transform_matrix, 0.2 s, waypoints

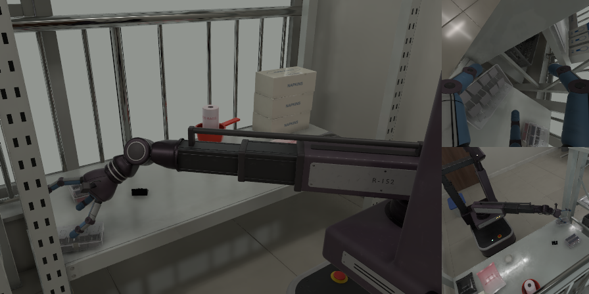R 578 683 99, 28 75 -60, 92 -2 40, 123, tips 0 -70 147, 60 35 146, -60 35 147. Camera -299 784 636, 77 -49 -41, -54 -84 0
matrix: -0.290 0.916 0.276 0.578 0.656 -0.019 0.754 0.683 0.696 0.400 -0.596 0.099; gripper: 0.123; thumb: 0.000 -0.070 0.147; index: 0.060 0.035 0.146; middle: -0.060 0.035 0.147

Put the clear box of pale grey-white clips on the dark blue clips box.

matrix: -0.291 0.916 0.276 0.578 0.656 -0.019 0.755 0.683 0.696 0.400 -0.595 0.091; middle: -0.060 0.034 0.147
